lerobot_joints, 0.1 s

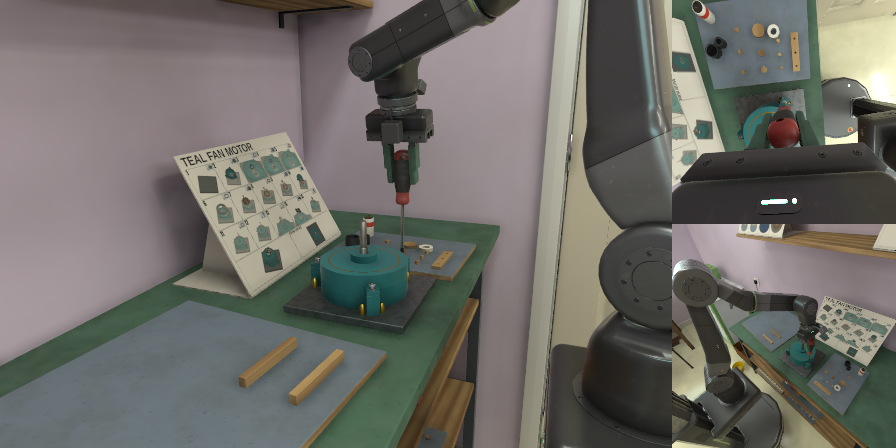R joints 20 22 89 -12 67 79, 447 -253 220, -2 -19 -98, -100 8 1, 33. Torso joints 454. Base. Camera 187 648 403, 39 -88 -28, -92 -40 -3
{"j1.pos": 20.0, "j2.pos": 22.1, "j3.pos": 88.7, "j4.pos": -11.6, "j5.pos": 67.0, "j6.pos": 79.0, "grip.pos": 30, "t1.pos": 454.1, "forward.pos": 0.0, "left.pos": 0.0, "turn_left.pos": 0.0}

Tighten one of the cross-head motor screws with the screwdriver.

{"j1.pos": 20.1, "j2.pos": 24.6, "j3.pos": 85.3, "j4.pos": -10.9, "j5.pos": 72.9, "j6.pos": 107.6, "grip.pos": 21, "t1.pos": 454.0, "forward.pos": -0.1, "left.pos": 0.1, "turn_left.pos": 0.0}
